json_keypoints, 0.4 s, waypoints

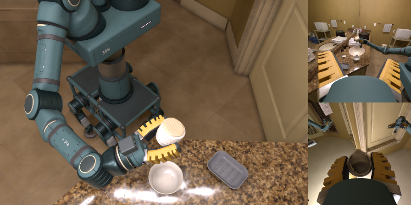R 655 -301 320, 43 82 37, -89 46 0, 49. L 540 195 471, 18 -98 -7, -98 -18 -11, 87. Camera 834 -550 890, -39 42 -82, 72 70 2
{"right": {"points": [604.0, -400.3, 275.3, 686.1, -317.5, 319.9, 624.6, -285.4, 319.7]}, "left": {"points": [518.4, 312.2, 478.9, 488.2, 185.1, 464.8, 592.8, 204.0, 476.3]}}

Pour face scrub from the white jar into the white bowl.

{"right": {"points": [602.5, -398.4, 278.8, 680.7, -313.8, 323.6, 627.9, -286.0, 323.6]}, "left": {"points": [518.2, 313.1, 478.3, 488.0, 186.0, 464.3, 592.7, 204.9, 475.7]}}
